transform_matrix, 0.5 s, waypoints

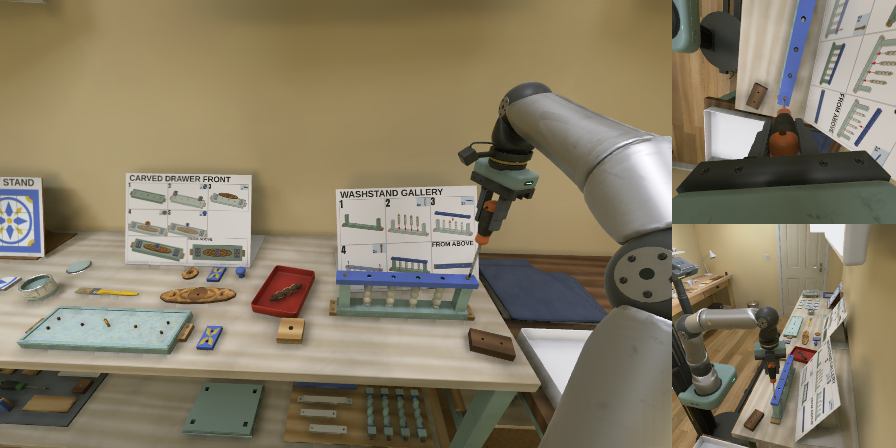R 533 -150 292, 0 0 -100, 95 30 0, 31. Camera 22 153 583, 86 3 -52, 4 -100 0
matrix: -0.300 0.954 -0.002 0.533 0.954 0.300 -0.003 -0.150 -0.002 -0.003 -1.000 0.292; gripper: 0.031

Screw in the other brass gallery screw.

matrix: 0.056 0.998 0.000 0.533 0.998 -0.056 -0.001 -0.149 -0.001 0.000 -1.000 0.285; gripper: 0.022
